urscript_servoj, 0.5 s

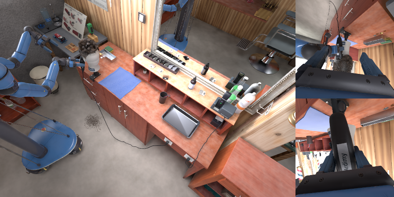R joints -24 26 76 -64 -74 67, 696 -153 957, 68 -65 -35, 68 74 -5, 51. L joints 8 39 82 53 -107 -64, 657 129 1046, 16 -75 -64, 98 21 0, 94. Torso joints 655. Base. Camera -101 -1161 2095, 53 19 -83, 44 -90 7
servoj([-0.4185, 0.4467, 1.3288, -1.1212, -1.2899, 1.1743]) # right
rq_move(115) # right
servoj([0.1465, 0.6745, 1.4349, 0.9234, -1.8627, -1.1121]) # left
rq_move(1) # left
set_torso([0.655])
set_base([0.000, 0.000, 0.0000])

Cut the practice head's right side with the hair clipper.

servoj([-0.4182, 0.4732, 1.4660, -0.9307, -1.4278, 1.0260]) # right
rq_move(142) # right
servoj([0.1466, 0.6734, 1.4368, 0.9234, -1.8630, -1.1117]) # left
set_base([0.000, 0.000, -0.0002])
